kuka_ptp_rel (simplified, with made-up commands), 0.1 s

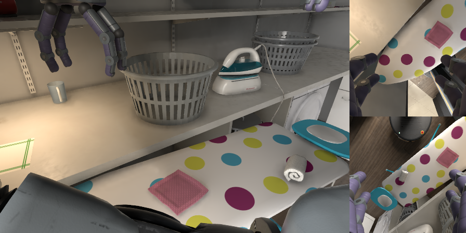R joints 159 28 -107 92 150 -106 -26, 449 -52 465, 0 0 -100, 0 100 0, 151, tips 22 -87 176, 22 87 176, -22 87 176, -22 -87 176. L joints 21 130 -7 96 -51 102 -93, 433 466 348, 1 1 -100, -4 -100 -1, 118, tips 22 71 176, 22 -67 176, -22 -67 176, -22 67 176. Torso joints 596. Camera 15 187 464, 86 17 -47, 19 -98 -1

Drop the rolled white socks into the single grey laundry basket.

R: PTP_REL {A1 0.03, A2 0.02, A3 0.01, A4 0.10, A5 0.02, A6 0.05, A7 0.05}
L: PTP_REL {A1 4.68, A2 -1.19, A3 -4.32, A4 4.01, A5 -1.74, A6 -1.19, A7 0.82}
L: GRIP(103.0)
L: SET_thumb({thumb_x 0.0, thumb_y -2.3, thumb_z 0.0})
L: SET_index({index_x 0.0, index_y 3.5, index_z -0.1})
L: SET_middle({middle_x 0.0, middle_y 3.5, middle_z -0.1})
L: SET_ring({ring_x 0.0, ring_y -3.5, ring_z -0.1})
